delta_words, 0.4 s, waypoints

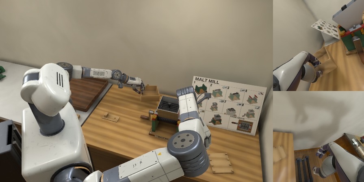R 245 754 565, 0 100 0, 45 0 -89, 35, tips 15 22 125, 24 72 125, 6 72 126, -10 41 66, -21 39 60. L -3 928 1130, 30 95 4, -95 30 -12, 1, tips 15 -39 124, 24 -54 125, 7 -55 125, -10 -42 56, -22 -41 51. Base. Camera 1780, -2 63 78, 100 3 0

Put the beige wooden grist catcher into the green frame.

R right 0 close 1t500500500i500500500m500500500r500500499l500500500 L left 3 up 22 near 15 ccw 10 close 1t502485494i498508497m499508496r500500500l500500500 B500500500
